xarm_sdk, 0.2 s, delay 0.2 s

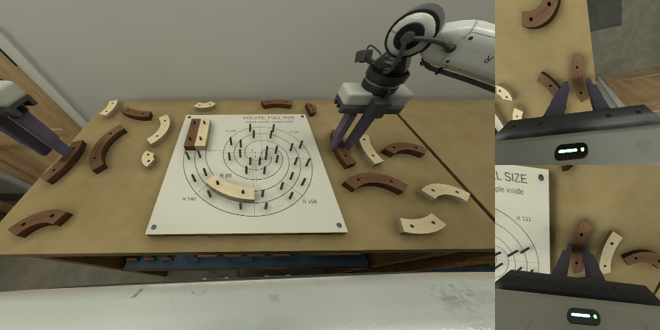R 467 -283 25, 0 0 -100, -7 -100 0, 28. L 446 481 53, 0 0 -100, 6 100 0, 44. Base. Head -2 53. Camera 144 -3 366, 60 -2 -80, -4 -100 0
right.set_servo_cartesian([467.1, -282.9, 24.5, 179.8, -0.1, -3.9])
right.set_gripper_position(188)
left.set_servo_cartesian([445.7, 481.5, 53.3, -180.0, 0.0, 176.5])
left.set_gripper_position(290)
base.move(0.0, 0.0, 0.0)
head.move(-2.0, 53.0)

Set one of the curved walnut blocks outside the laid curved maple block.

right.set_servo_cartesian([465.9, -280.6, 62.0, 179.9, 0.0, -3.7])
right.set_gripper_position(110)
left.set_servo_cartesian([445.7, 481.3, 53.4, -180.0, 0.0, 176.5])
base.move(-0.1, 0.0, 0.0)
